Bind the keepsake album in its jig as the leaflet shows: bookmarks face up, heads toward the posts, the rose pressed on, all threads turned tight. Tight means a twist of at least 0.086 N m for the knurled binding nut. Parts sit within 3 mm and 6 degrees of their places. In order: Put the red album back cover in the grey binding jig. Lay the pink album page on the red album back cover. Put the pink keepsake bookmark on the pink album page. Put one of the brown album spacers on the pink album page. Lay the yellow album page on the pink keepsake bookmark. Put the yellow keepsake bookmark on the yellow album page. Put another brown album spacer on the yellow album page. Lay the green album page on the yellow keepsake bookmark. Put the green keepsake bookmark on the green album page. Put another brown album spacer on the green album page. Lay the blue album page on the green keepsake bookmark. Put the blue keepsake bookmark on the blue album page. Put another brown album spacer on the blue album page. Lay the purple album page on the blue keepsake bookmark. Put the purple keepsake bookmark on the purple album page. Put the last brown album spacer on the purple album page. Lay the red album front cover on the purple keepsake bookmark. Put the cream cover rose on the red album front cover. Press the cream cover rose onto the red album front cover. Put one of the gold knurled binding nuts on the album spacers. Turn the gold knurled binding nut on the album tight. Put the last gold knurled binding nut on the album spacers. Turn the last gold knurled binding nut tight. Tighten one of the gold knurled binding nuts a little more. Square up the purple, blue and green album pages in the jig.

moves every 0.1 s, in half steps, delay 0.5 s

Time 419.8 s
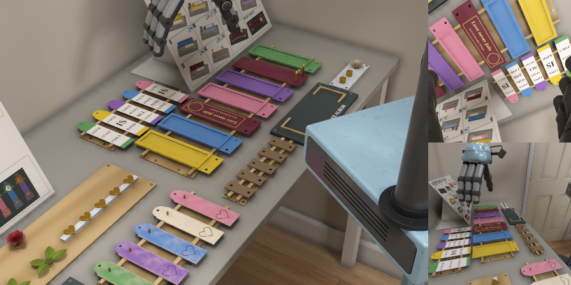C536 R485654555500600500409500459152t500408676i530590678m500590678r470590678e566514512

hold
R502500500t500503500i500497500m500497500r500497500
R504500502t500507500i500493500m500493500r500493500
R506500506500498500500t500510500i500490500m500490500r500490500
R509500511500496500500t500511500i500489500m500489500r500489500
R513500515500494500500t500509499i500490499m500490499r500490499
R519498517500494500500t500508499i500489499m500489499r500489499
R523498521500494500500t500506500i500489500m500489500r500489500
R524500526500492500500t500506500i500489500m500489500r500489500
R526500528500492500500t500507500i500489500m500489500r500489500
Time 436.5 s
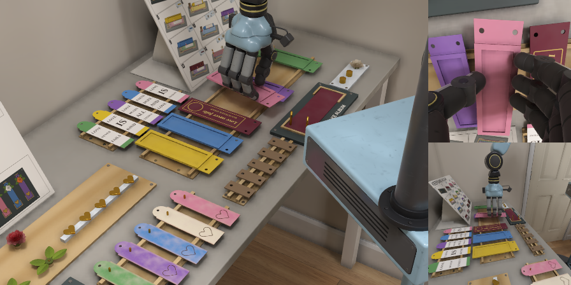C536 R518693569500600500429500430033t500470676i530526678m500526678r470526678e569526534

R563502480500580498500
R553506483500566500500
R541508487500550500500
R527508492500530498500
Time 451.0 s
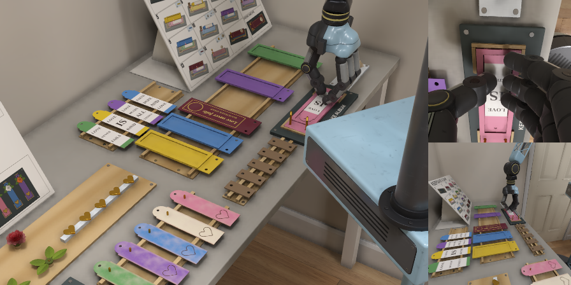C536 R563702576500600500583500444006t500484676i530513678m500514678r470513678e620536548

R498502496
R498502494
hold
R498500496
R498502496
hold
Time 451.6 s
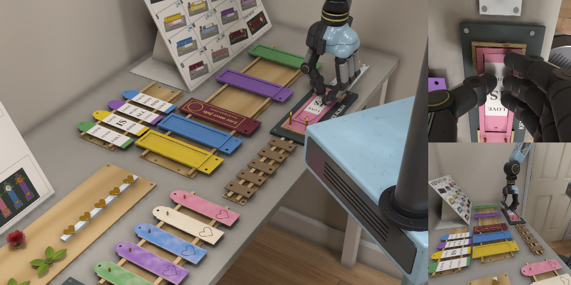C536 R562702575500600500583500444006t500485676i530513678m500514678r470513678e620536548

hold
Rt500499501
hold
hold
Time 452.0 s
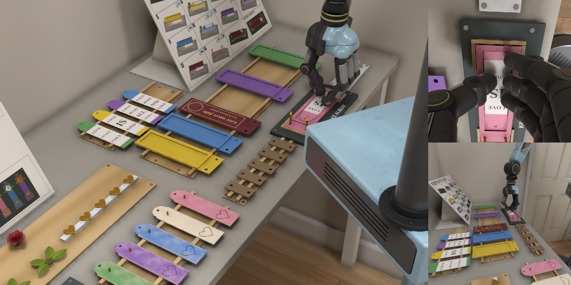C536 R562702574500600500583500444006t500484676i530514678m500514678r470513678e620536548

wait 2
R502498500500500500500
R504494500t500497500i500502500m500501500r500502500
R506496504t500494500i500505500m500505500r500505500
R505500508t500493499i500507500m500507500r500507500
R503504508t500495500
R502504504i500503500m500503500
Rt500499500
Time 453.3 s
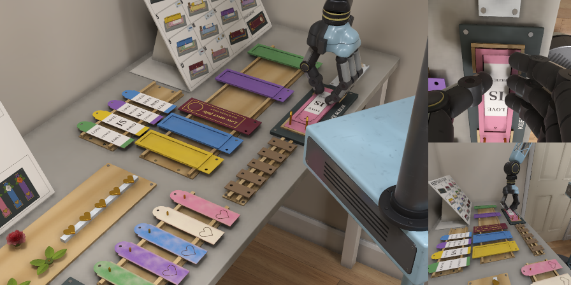C536 R563702576500600500583500444019t500478676i530520678m500520678r470520678e621536548

Rt500505500i500495500m500496500r500495500
hold
Rt500505500i500495500m500496500r500495500
Rt500501500i500499500m500501500r500499500
Rt500503499i500499500m500499500r500498500
Rt500501500i500499500
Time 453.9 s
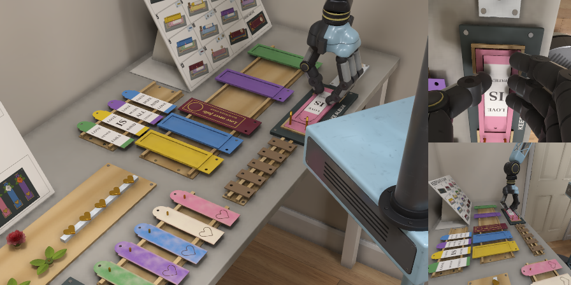C536 R563702576500600500583500444019t500478676i530520678m500520678r470520678e621536548

R500502500i500499500m500500501r500499500
R500504500t500502499m500499499r500499499
Rt500503499i500499499m500499499r500498499
Rt500501500i500499500m500497500r500499500
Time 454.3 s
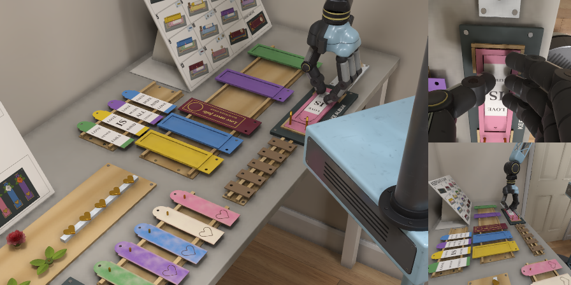C536 R563702576500600500583500444011t500483676i530515678m500517678r470515678e621536548

Rt500501500m500499500
Rt500501500
Rt500499500m500499500
hold
R500502500t500499501
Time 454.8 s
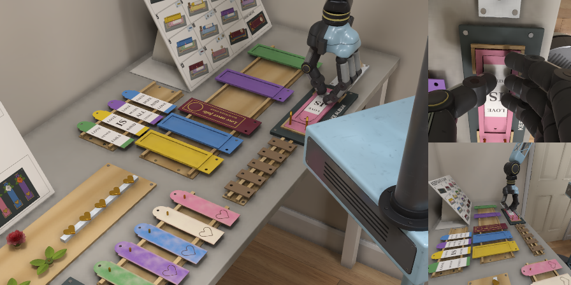C536 R563702576500600500583500444007t500485675i530514678m500515678r470513678e621536548

hold
R500502500
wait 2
R500502498t500499500
R498502496
Rt500498500
R496502496
Rt500499500
R498500496t500501500
R498502496t500501500
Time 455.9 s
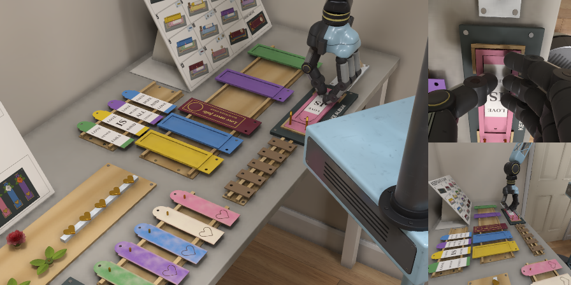C536 R563702575500600500583500444006t500485676i530514678m500514678r470513678e620536548

hold
hold
hold
hold
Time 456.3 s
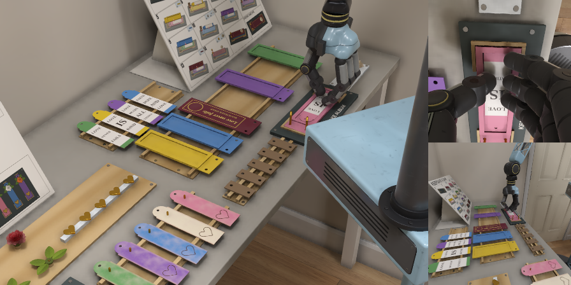C536 R562703575500600500583500444007t500484676i530514678m500514678r470513678e620536548

R500494500
R500490500t500498500i500502500m500502500r500503500
R504494504t500494500i500506500m500505500r500506500
R505500508t500493500i500507500m500506500r500507500
R503504508
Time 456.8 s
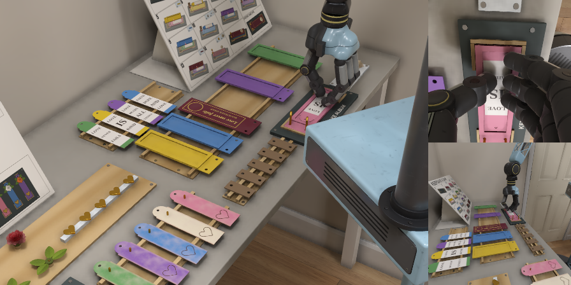C536 R562703574500600500583500444006t500484676i530513678m500514678r470513678e619536549

R502504502
hold
hold
hold
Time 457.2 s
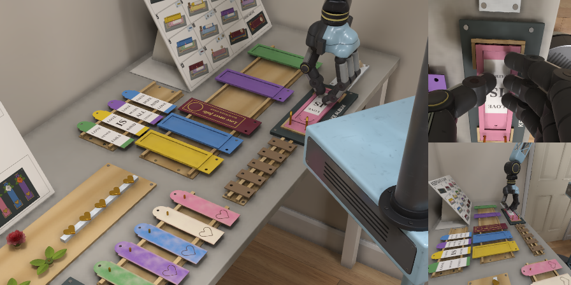C536 R562702575500600500583500444009t500483676i530515678m500515678r470515678e620536548

R498490500
R496480496500504500500
R489468483500516500500
R480462467500530500500t500501500i500499500m500499500r500498500
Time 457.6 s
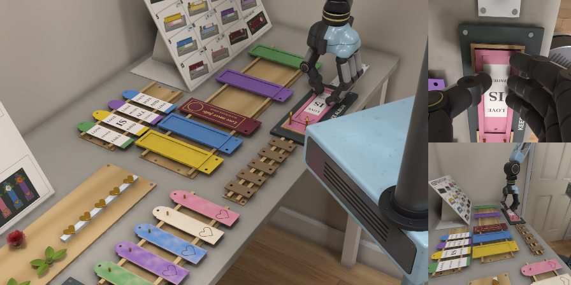C536 R563702576500600500583500444019t500478676i530521678m500520678r470520678e621536548

R465464448500550500500t500501500i500501500m500501500r500499500
R454472433500564500500t500503500i500499500m500499500r500499500
R450484429500568500500t500501500r500499500
R452494429498568500500m500500501r500499500
R456498431498566500500t500502500i500499500m500499500r500498500
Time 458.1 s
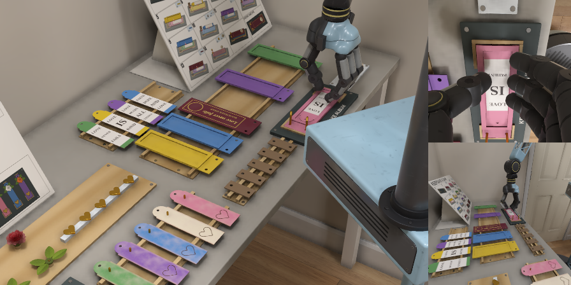C536 R562698574500600500580500440019t500477676i530521678m500520678r470520678e620533545

R458500435500562500500i500498500m500498500r500498500
R458500437500560500500t500501500i500499500m500499500r500499500
R458502439498558500500i500500501
R463504444498554500500i500501500
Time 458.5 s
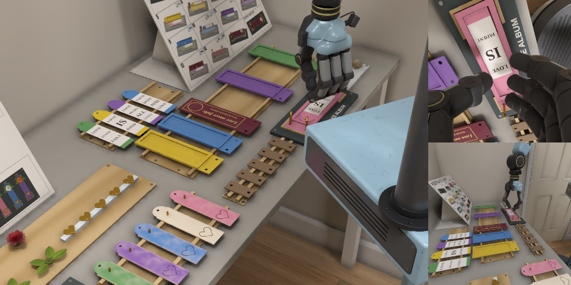C536 R552692560500600501544501410017t500479676i530520678m500519678r470519678e602522534

R465506448500550500500t500502499i500499499m500498499r500499499
R467508450500548500500t500501500i500497500m500498500r500499500
R467516452500548500500t500502500i500498500e443504484
R469524456500544500500m500499500e446512497
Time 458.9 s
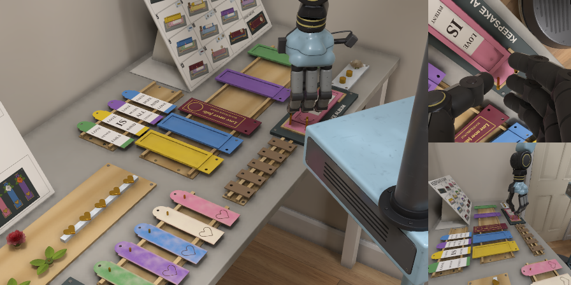C536 R543692546500600501499501400015t500481676i530519678m500519678r470517678e586518527

R480524469498530500500t500502500i500499500r500499500e456512501
R489516483498516500500t500499500r500500501e470508500
R498508494r500500501e486504501
Rr500501500e496502502
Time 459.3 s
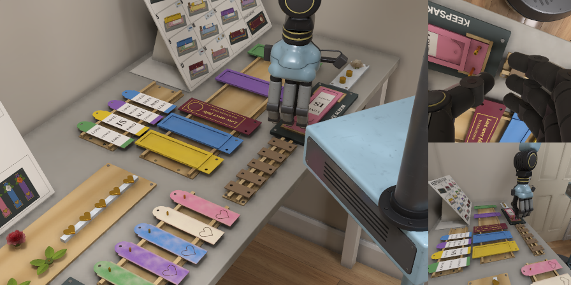C536 R535694535500600501463500407013t500481675i530518678m500517678r470517678e573517521

Rr500500499
hold
hold
R500506500
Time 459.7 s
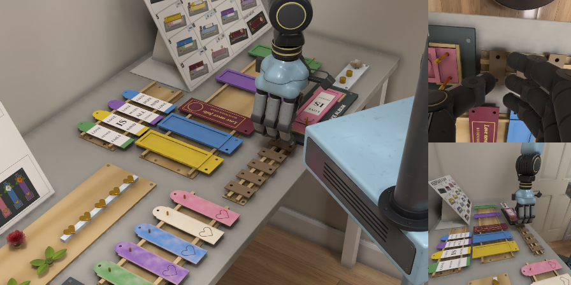C536 R531698529500600500446500416011t500483675i530517678m500517678r470516678e566519521

R500512502
R500518502500498500500
R502520502t500501500i500498500m500499500r500499500
R502520500t500504500i500495500m500495500r500496500
R500516500
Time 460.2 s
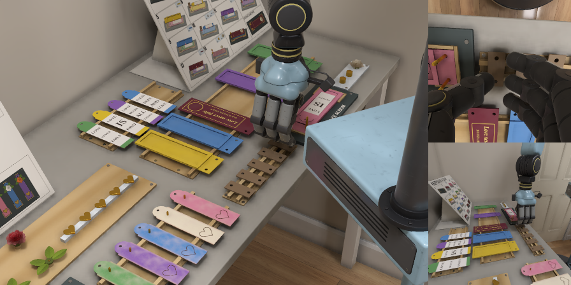C536 R531699529500600500446500416012t500481675i530517678m500517678r470516678e565519521

R500508500t500504500i500495500m500495500r500496500
Rt500504500i500495500m500495500r500496500
Rt500504500i500495500m500495500r500496500
Rt500499500i500499500m500495500r500496500
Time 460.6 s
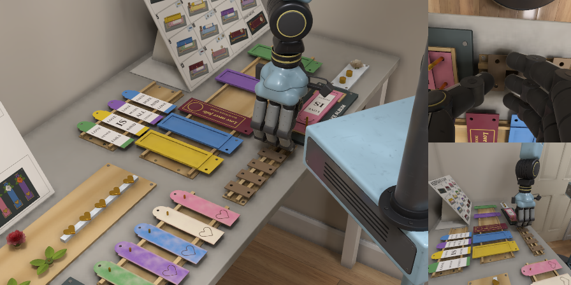C536 R531702529500600500447500416012t500481675i530516678m500516678r470516678e562521522

R500498500t500501499i500498499m500499499r500500499
R500492502t500504498i500497498m500498498r500499499
R500488500t500508497i500496498m500497498r500498499
R502486500t500509497m500496498r500497499
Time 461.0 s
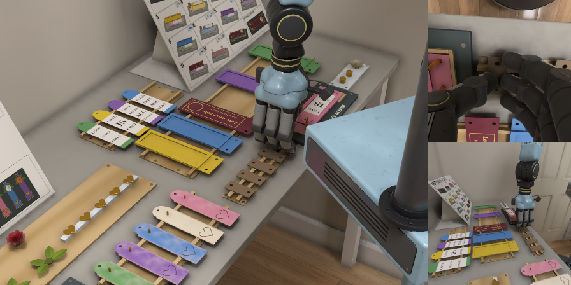C536 R531704529500600500447500416003t500485676i530511679m500511679r470511678e559522523

Ri500495498
hold
R500500500
hold
R500498500
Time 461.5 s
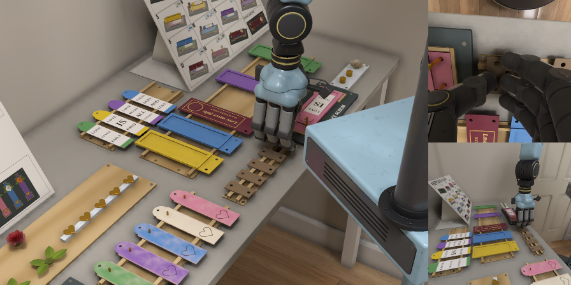C536 R531702529500600500447500415003t500484676i530510678m500510678r470511678e561521522

R500490500
R502480504
R511470517
R520464531e557478492
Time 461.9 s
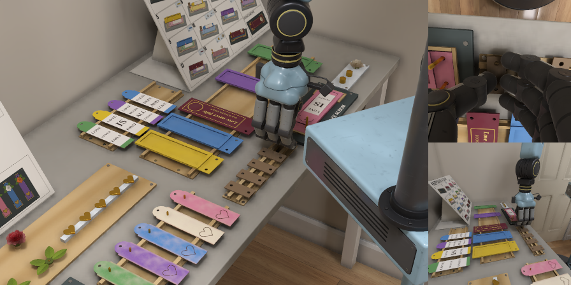C536 R531701529500600500447500415003t500484676i530510678m500510678r470511678e562521522

R531464544e563480494
R535470552500502500500e564488504
R535486552e553498515
R529500546e533506520
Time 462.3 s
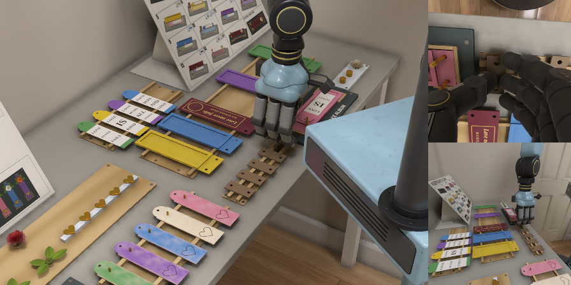C536 R532699530500600500446500416003t500484676i530510678m500510678r470511678e568519522

R518506529e515506515
R509504515e503504508
Re500500502
hold
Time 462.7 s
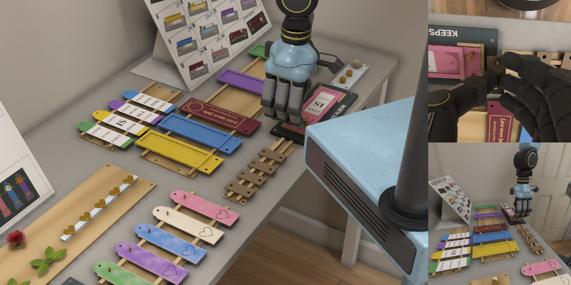C536 R538692539500600500446500416003t500484676i530510678m500510678r470511678e580516522

R500500500
hold
hold
R500504502
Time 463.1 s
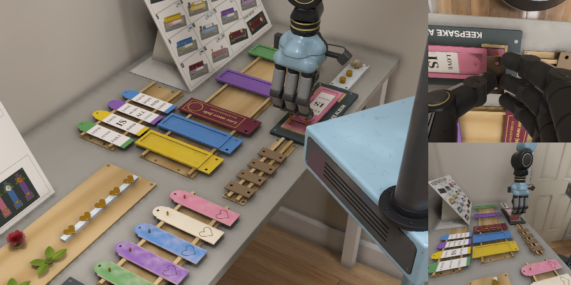C536 R542692545500600500446500416003t500484676i530510678m500510678r470511678e583517524

R498508502
R498510502
R500510500
R500510500
R500512500
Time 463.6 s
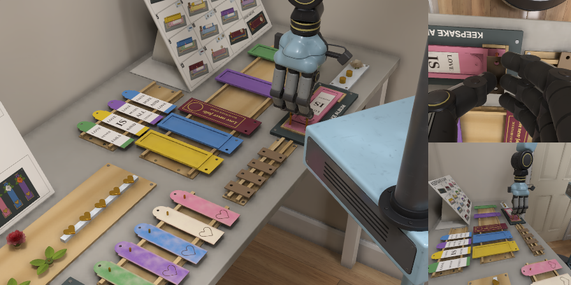C536 R542693545500600500446500416003t500484676i530510678m500510678r470511678e582517524

R500512500
R500510498
R500508500
R500510500
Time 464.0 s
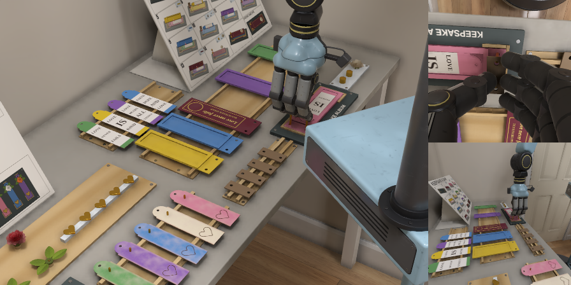C536 R541694545500600500446500416003t500484676i530510678m500510678r470511678e581518526

R502510500
R502510500
R500510500
R500510500
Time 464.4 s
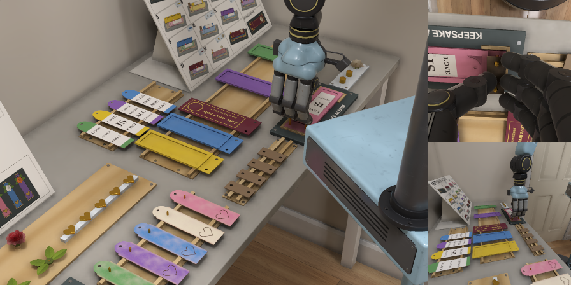C536 R541697545500600500446500416003t500484676i530510678m500510678r470511678e578520528

R500510500
R500510500
R500510500
R500510500
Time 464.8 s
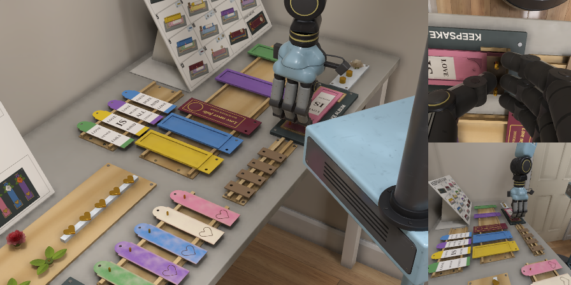C536 R542699545500600500446500416003t500484676i530510678m500510678r470511678e576521529

hold
hold
hold
hold
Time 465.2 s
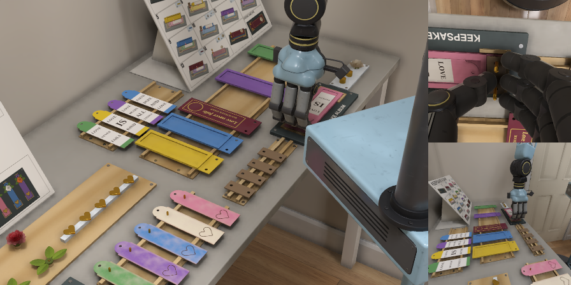C536 R542702545500600500446500416003t500484676i530510678m500510678r470511678e574522530

R502498502t500506497i500498499m500498499r500499499
R502490502t500501499i500503500m500503500r500503500
R500480500
R490468495t500496500i500506500m500506500r500506501
R477458491t500492500i500509500m500509500r500508500
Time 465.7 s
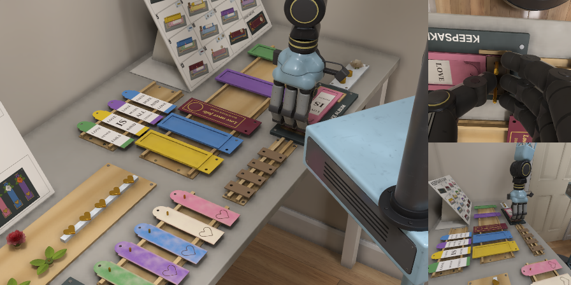C536 R541703545500600500446500416003t500484676i530510678m500510678r470511678e573523531

R447456479t500489500i500511500m500511500r500510500
R422462469t500488500i500512500m500512500r500511500
R396476459t500488500i500512500m500512500r500512500
R381488452t500490500i500509500m500509500r500510500
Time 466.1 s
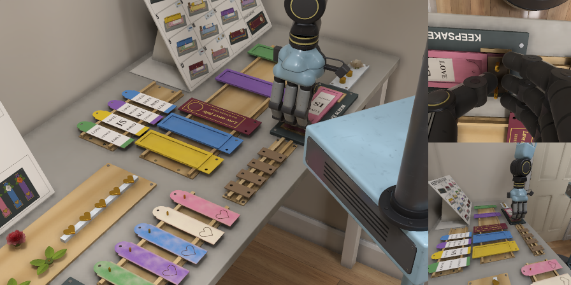C536 R541700545500600500446500416004t500485675i530512678m500513678r470513678e575522530

R371498448500500500500i500506500
R367504446
R371512448
R381520452
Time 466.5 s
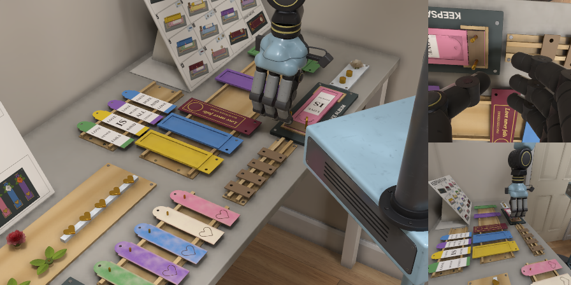C536 R526691539500600500446500416031t500472676i530526678m500526678r470526678e573517522

R400528462
R424530469
R453524481
R479518491
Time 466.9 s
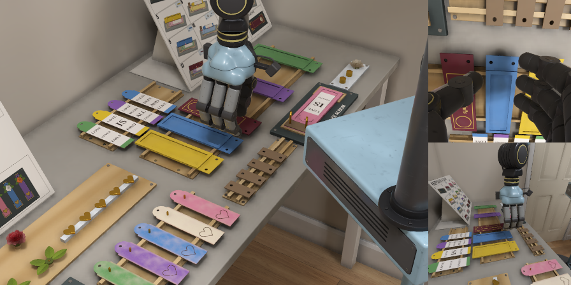C536 R502691529501600500446501416042t500466676i530532678m500532678r470532678e560520521

hold
R500502500
hold
hold
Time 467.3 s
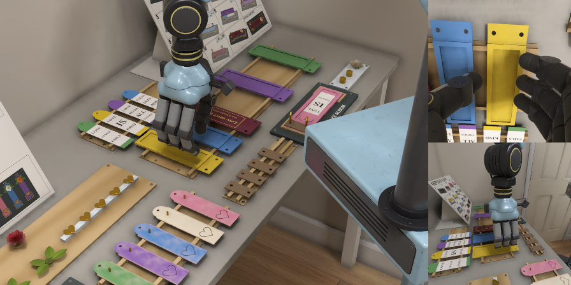C536 R481697521501600500446501416042t500466676i530532678m500532678r470532678e542529520

R502506500
R502512498
R500518498
R500520498t500501500i500498500m500498500r500499500
R500518500t500505500i500494500m500495500r500495500
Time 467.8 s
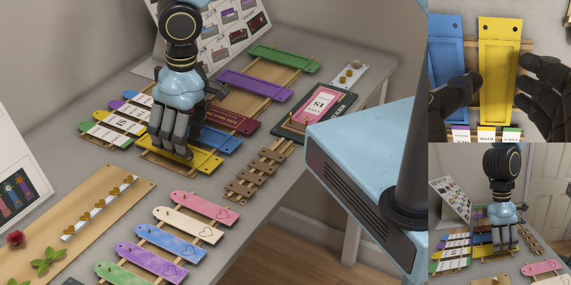C536 R480698520500600500446500416042t500466676i530532678m500532678r470532678e540530520

R500514500t500508500i500491500m500492500r500492500
R500508500t500510500i500495500m500495500r500490500
Rt500504500i500495500m500495500r500495500
Rt500501500i500498500m500499500r500499500
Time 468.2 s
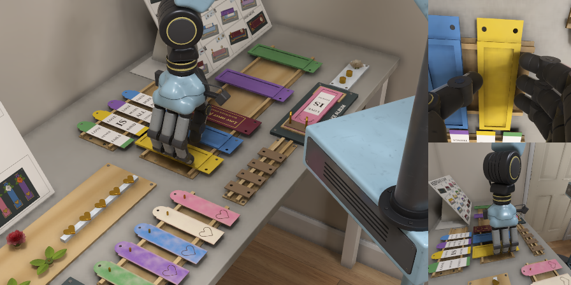C536 R480702520500600500446500416042t500466676i530532678m500532678r470532678e538532521

Rt500504498i500497499m500498499r500498499
R502500500t500508497i500495498m500496498r500496498
R502494500t500511496i500494498m500495498r500495498
R502488500
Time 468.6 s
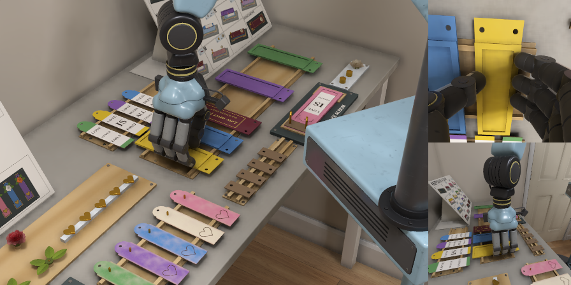C536 R480703520500600500446500416033t500470677i530526679m500526678r470526678e537533521

R500486500t500511497
hold
R500496500
hold
hold
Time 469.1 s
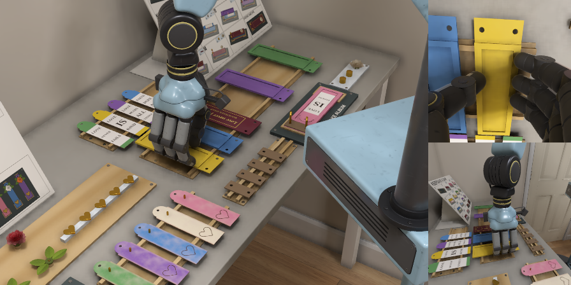C536 R481702520500600500446500416033t500470676i530526678m500526678r470526678e538532521

R500490502
R504480504500502500500
R519468511500512500500
R539462520500524500500
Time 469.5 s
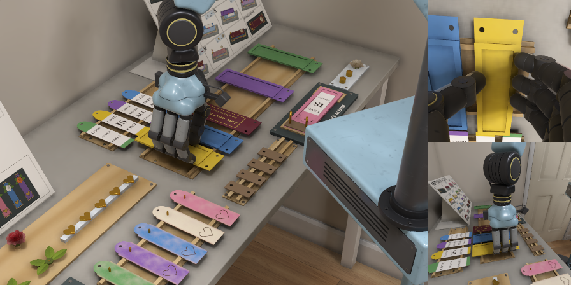C536 R481701520500600500446500416033t500470676i530526678m500526678r470526678e538531521

R562462534500540500500
R581468545500552500500
R599482556500564500500
R610492565500572500500
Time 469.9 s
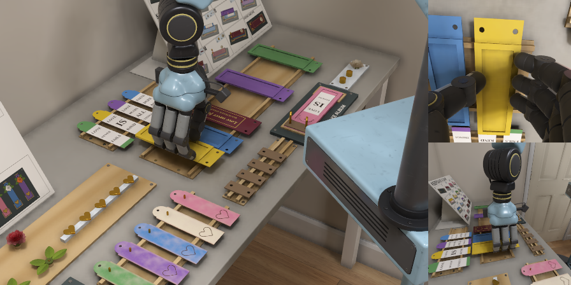C536 R481698521500600500445500417033t500470676i530526678m500526678r470526678e540530520

R620498568498578498500
R624500570498580498500
R624500570500580498500
R620500568502578498500
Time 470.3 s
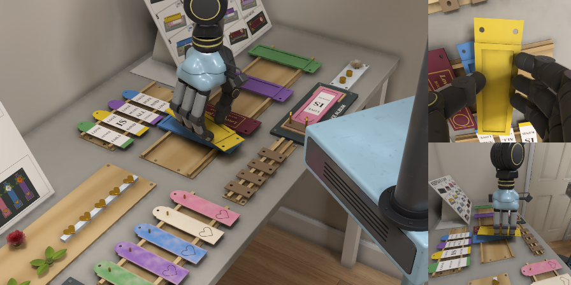C536 R498691530500600501417500444033t500470676i530526678m500526678r470526678e554521517

R608500563502572498500
R597502556500564498500
R579504547500552498500
R562508534500540498500
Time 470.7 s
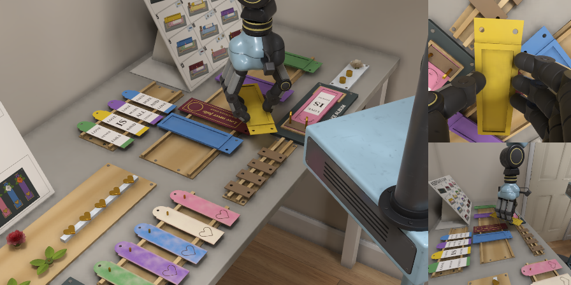C536 R524691545500600499400500498033t500470676i530526678m500526678r470526678e566517518

R537508520502524498500
R517508511502510500500
hold
R500502500500500498500
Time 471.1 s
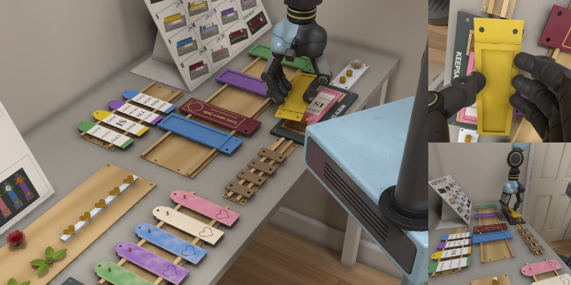C536 R545691557500600499410500544033t500470676i530526678m500526678r470526678e575516521

hold
hold
R502498500
R502498498
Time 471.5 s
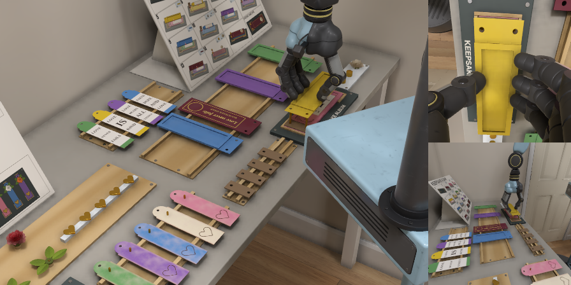C536 R550693560499600500416500554033t500470676i530526678m500526678r470526678e576517523

R500500496500500502500
R498504498
R500510500
R500516500
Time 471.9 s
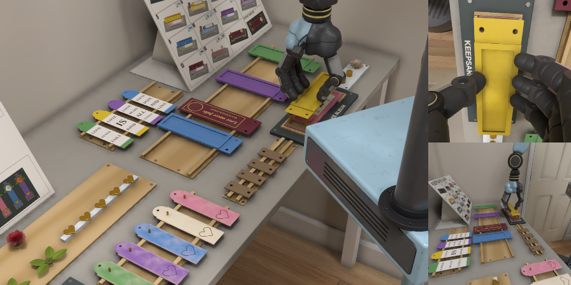C536 R550693560501600500416500554033t500470676i530526678m500526678r470526678e575517522

R500520500
R500522500
R500524500
R502524500
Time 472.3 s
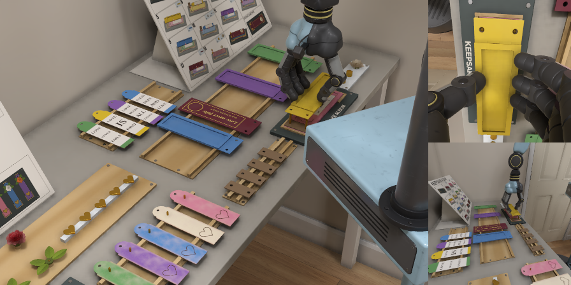C536 R550694560500600500416500554033t500470676i530526678m500526678r470526678e575518523

R502518500
R500512498m500495499r500495499
R500506498t500508498i500497499m500497499r500497499
Rt500502499i500501499m500501500r500501500
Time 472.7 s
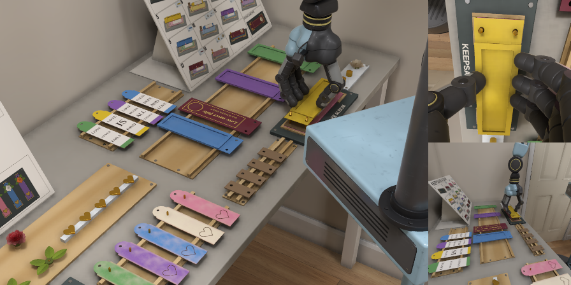C536 R550698560500600500416500554033t500470676i530526678m500526678r470526678e573521527

Rt500498500i500504500m500504500r500504500
Rt500497500i500504500m500504500r500504500
Rt500496500i500504500
Ri500502500
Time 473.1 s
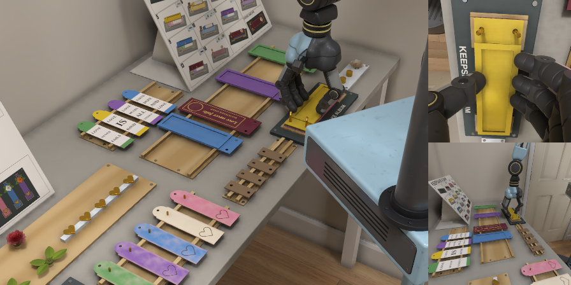C536 R550701559500600500416500554033t500470676i530526678m500526678r470526678e572522529

R500498500t500499500
R500492500
R496484500
R478480497
